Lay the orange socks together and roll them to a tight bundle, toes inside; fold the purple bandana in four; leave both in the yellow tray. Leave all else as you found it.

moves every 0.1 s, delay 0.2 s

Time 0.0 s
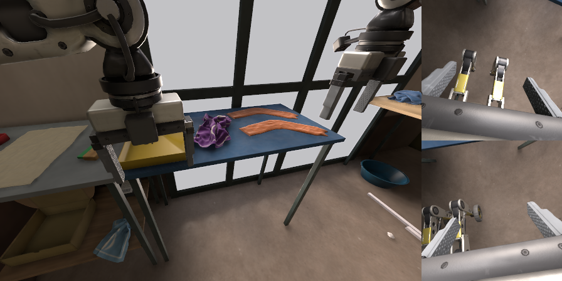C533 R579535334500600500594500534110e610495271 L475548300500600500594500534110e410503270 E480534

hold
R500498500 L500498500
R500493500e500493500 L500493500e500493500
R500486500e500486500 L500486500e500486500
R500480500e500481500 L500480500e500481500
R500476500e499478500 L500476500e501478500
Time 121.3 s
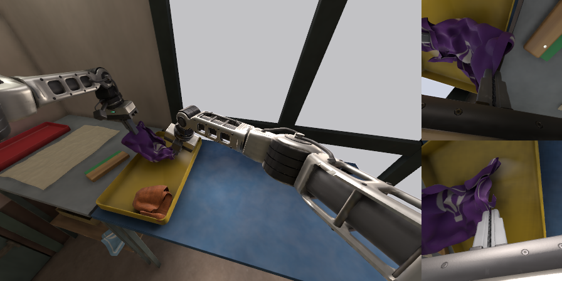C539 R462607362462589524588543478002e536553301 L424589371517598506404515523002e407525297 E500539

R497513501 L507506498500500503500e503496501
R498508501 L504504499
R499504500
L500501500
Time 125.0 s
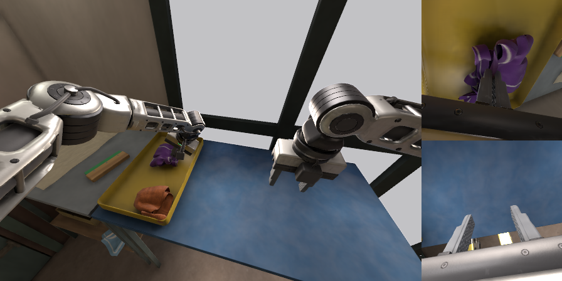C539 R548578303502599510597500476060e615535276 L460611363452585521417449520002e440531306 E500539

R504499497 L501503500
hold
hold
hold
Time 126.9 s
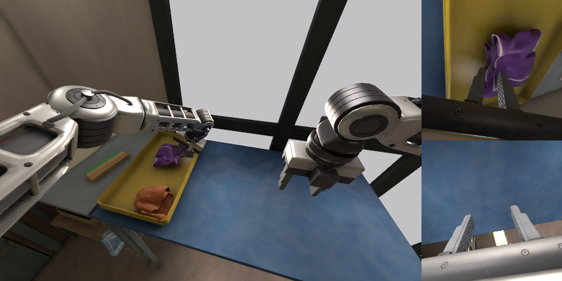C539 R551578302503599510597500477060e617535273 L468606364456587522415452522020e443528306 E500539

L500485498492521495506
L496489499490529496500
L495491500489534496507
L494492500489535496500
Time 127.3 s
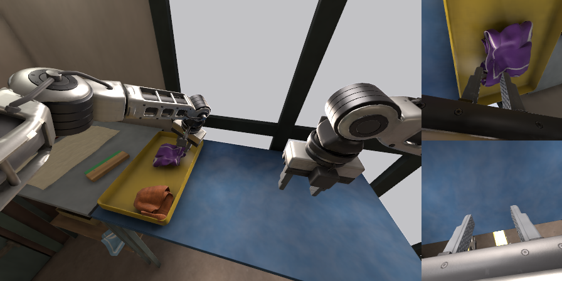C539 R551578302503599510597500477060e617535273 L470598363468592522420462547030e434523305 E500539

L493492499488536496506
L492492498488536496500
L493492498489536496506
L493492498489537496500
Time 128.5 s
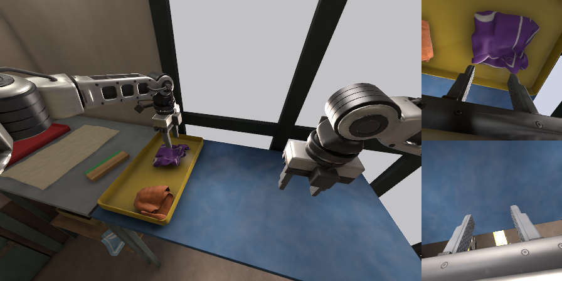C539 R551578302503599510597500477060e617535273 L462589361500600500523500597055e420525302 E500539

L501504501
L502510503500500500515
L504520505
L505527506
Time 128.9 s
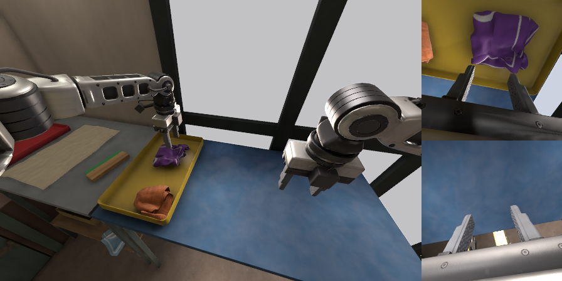C539 R551578302503599510597500477060e617535273 L463591361500600500524500597067e421526303 E500539

L505531506
L504532505
L502530503
L500527501
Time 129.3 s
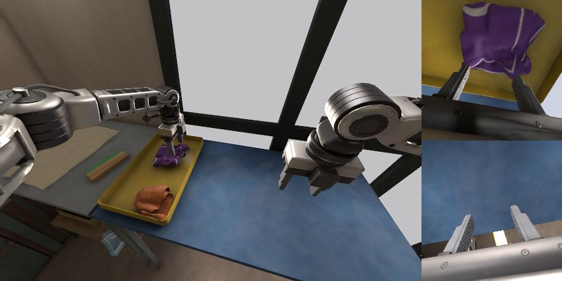C539 R551578302503599510597500477060e617535273 L465602364500600500524500597070e425531304 E500539

L500523500
L500518500500500500500
L500512500
L500508500
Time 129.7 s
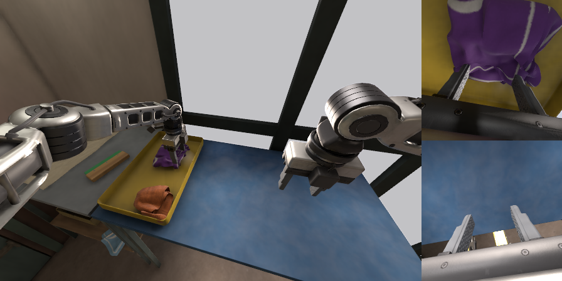C539 R551578302503599510597500477060e617535273 L465613364500600500524500597070e429538305 E500539

L500504500
hold
hold
hold
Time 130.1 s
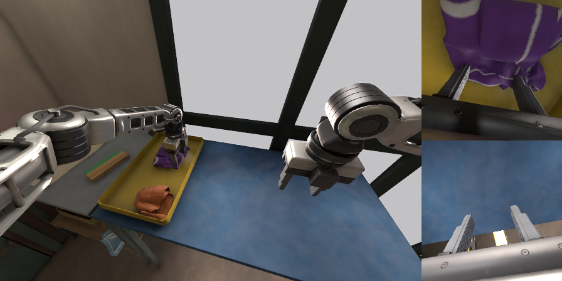C539 R551578302503599510597500477060e617535273 L465616364500600500524500597070e430540305 E500539

hold
L500496500
L500490500
L500480500e497484501
R500500500500500500504 L501471498500500500504e493481500
Re500497500 L501464494501500500500e486477499
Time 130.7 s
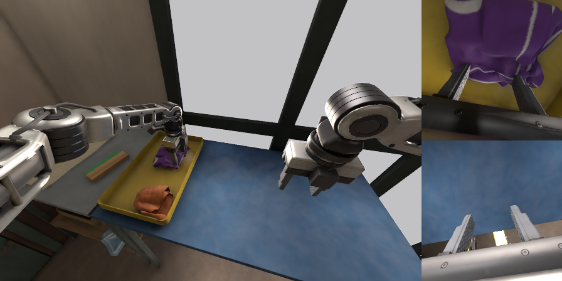C539 R551578302503599510597500477060e617535273 L465613364500600500524500597070e429539305 E500539

R500500500500500500515 L503461487501500500512
L505458479502500499500
R500501500500500500516 L507459471503500499512
R500500500 L507458467503500499500
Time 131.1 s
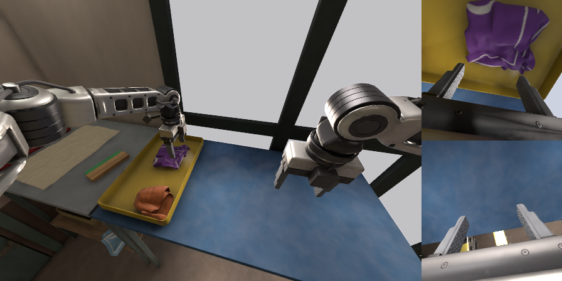C539 R551578302502599510597500477079e617534273 L466595358501600502524498597085e421526303 E500539

R500500500500500500515 L508459465503500499513
L507463468503500499500
L506468472502500499500
L505477480501500500500
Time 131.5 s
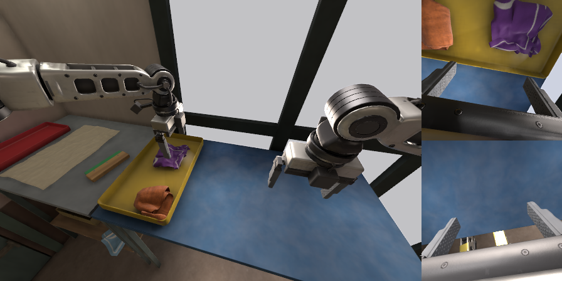C539 R551578302502599510597500477110e617534273 L469578344502600508524492597110e411515297 E500539

L503487488501500500500
L502494494
hold
L500500500
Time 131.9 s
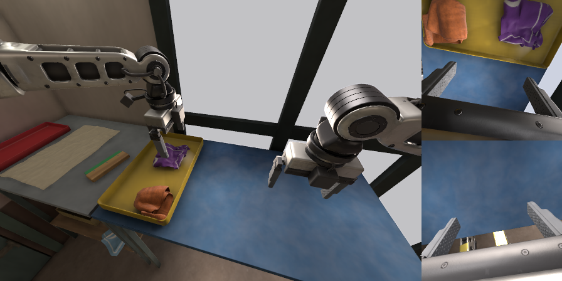C539 R551578302502600510597500476110e617534273 L471571338502599510524490597110e408511294 E500539

hold
hold
hold
hold
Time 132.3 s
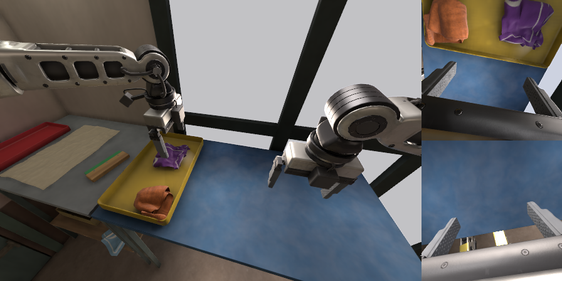C539 R551578302503599510597500477110e617534273 L471571338502599510524490597110e408511295 E500539

hold
hold
hold
hold
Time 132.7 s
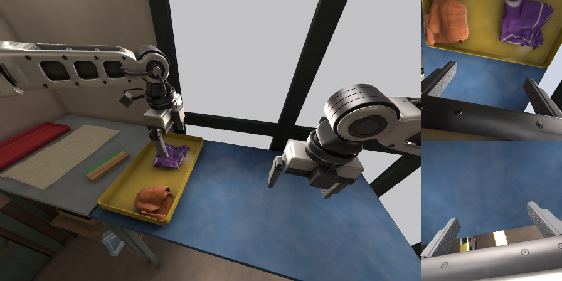C539 R551578302503599510597500477110e617534273 L471571338502599510524490597110e408511295 E500539

done
